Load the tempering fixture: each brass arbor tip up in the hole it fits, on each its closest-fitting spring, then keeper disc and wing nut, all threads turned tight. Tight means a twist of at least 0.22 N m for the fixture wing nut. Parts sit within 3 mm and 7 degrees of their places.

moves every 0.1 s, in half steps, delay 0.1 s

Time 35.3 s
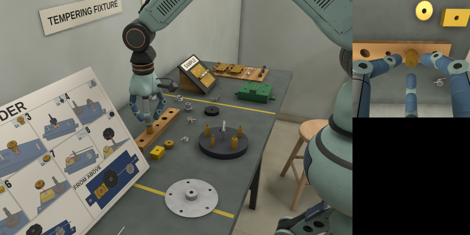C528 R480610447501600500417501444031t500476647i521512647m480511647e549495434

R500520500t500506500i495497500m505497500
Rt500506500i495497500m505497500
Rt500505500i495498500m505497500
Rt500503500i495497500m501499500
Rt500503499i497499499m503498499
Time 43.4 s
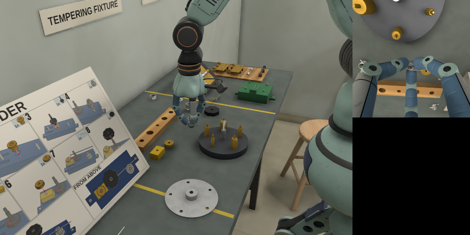C528 R512606438500600500426500432009t500487646i511506646m489506646e569478430

R539484465500412500500
R537486466500412500500
R535490468500416498500
R534500471500424498500
R526512479500442498500
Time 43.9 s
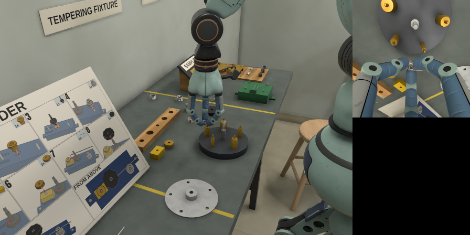C528 R523602428500600500504500400009t500487646i511506646m490506646e579473426

R515524486500464498500
R507524494500482500500
hold
R502502500
hold
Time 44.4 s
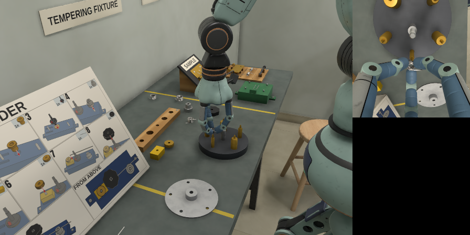C528 R526606425500600501528501404009t500487646i511506646m490506646e578473425

hold
R500502498
R501506498500498500500
R501516498
R500524500
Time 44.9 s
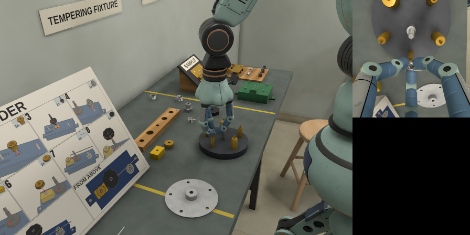C528 R526607425500600501529501404009t500487646i511506646m490506646e577473425

R500532500
R500536500
R500538500i493495496m507495496
R500534500
R500520500
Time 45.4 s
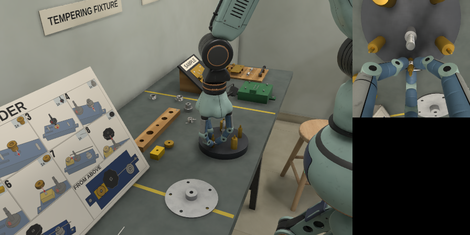C528 R526616425500600501529500404009t500487646i511506646m489506646e570477426

hold
R500500500
hold
Rt500505498i494497497m505497497
Rt500502499i498499499m502499499
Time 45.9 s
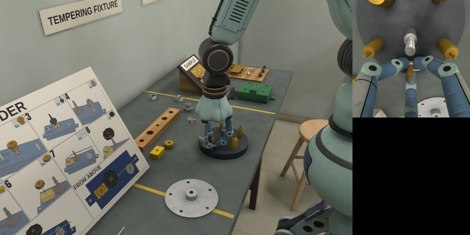C528 R526617425500600501528501404009t500487646i511506646m489506646e568479426

Rt500499500i501501500m499501500
Rt500497500i503501500m497501500
Rt500496500i504502500m497502500
hold
Rm497502500
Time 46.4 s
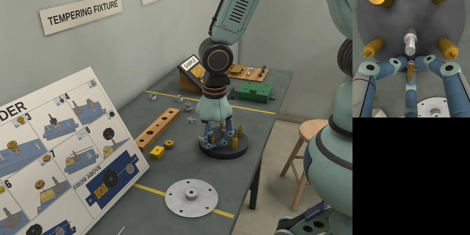C528 R526617425500600501528501404017t500483646i514508646m486508646e568479426

Rt500499500
R500496500i501501500
R500480500
R500458500t500495500i505503500m496503500
R496440501
R485434506498502500500m496502500
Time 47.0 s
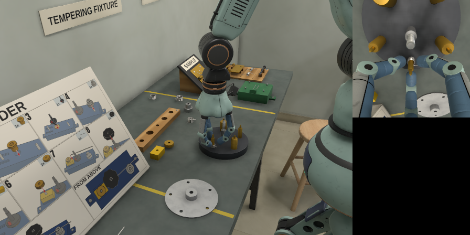C528 R526611425500600501528501404024t500480646i517510646m483510646e575475425

R453450516
R418470525496502501500
R393490532494504501500
R385502536494504501500
R382506539495504503500
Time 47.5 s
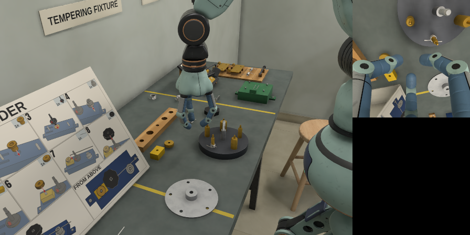C528 R510602430499600497526498404030t500477646i520511647m480511646e571477427

R381508537495506503500
R381508535493506504500
R382510532493506506500
R381510526491506506500
R383514520489508507500
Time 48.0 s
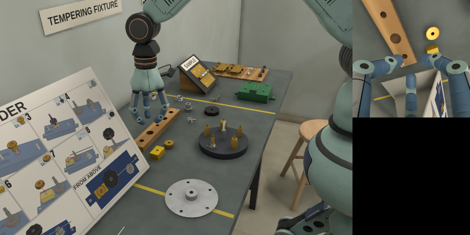C528 R475604440496599490521491403030t500477646i520511647m480511646e547497434

R390526507487510507500
R406536495485512508500
R440542491489508505500
R476540494495504503500
R493526498
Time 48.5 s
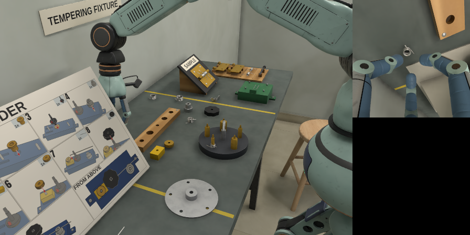C528 R452612440492598480515482403030t500477646i520511647m480511646e535516437

hold
hold
hold
R498516499500492502500
R495532497501486504500t500504500i496498500m504498500
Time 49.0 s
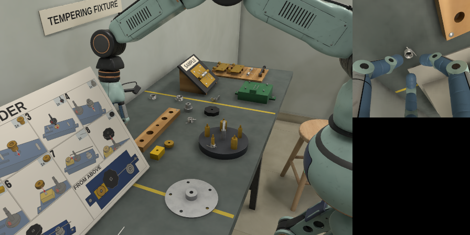C528 R451614440490598480515482403030t500477646i520511647m480511646e535516437

R495538497500490502500
R498532499t500504500i496498500m504498500
R499520502504498499500i496498499m503498499
R499506504508498498500t500505498i492496497m507496497
R501502504509500496500t500501500i498499499m502499499
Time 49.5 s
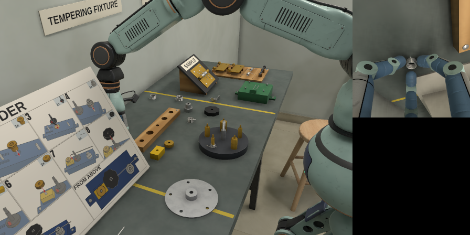C528 R450621440491598481522484404021t500482646i516509646m484509646e532521437

R499502504513500495500t500504499i495497498m505497498
R497502505515500494500t500498502i503502502m498502502
R499502504513500493500t500503501m497502502
R499502504509500496500t500501500i499500500m501500500
R499502504507500496500t500505498i493496497m507496497
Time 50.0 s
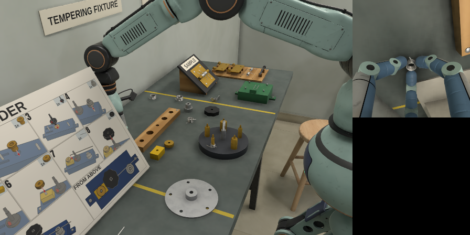C528 R450622442497600493521494402017t500485647i515509647m485509646e531523434

Rt500508496i488493494m512493494
R500500500
hold
hold
R500480500
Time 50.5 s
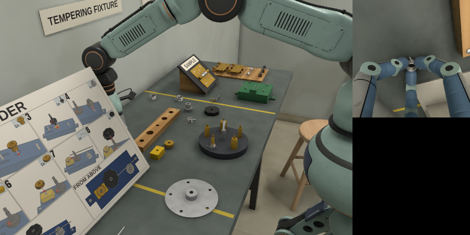C528 R450622442498600495521495402012t500486646i512507646m487507645e530524434

R506456500
R529434499500496500500
R557428496500492500500
R585438495500488500500
R606460495500484500500
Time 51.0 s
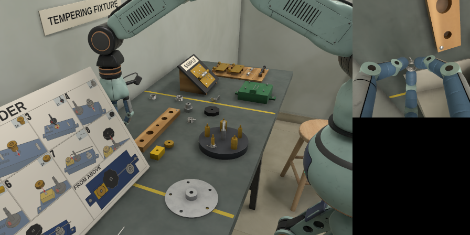C528 R462607441497600495526496404012t500486646i512507646m487507645e540505433

R618476494500482498500
R622484491500482498500
R620486492500482498500
R620486492500482498500
R620486494500482498500
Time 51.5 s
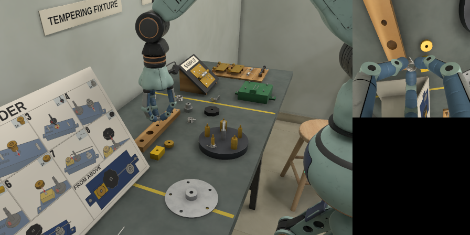C528 R491602440498600494540496409012t500486646i512507646m487507645e557487432

R620486494500482498500
R622484491500482498500
R620484492500482498500
R618488494500482498500
R616492495500482498500
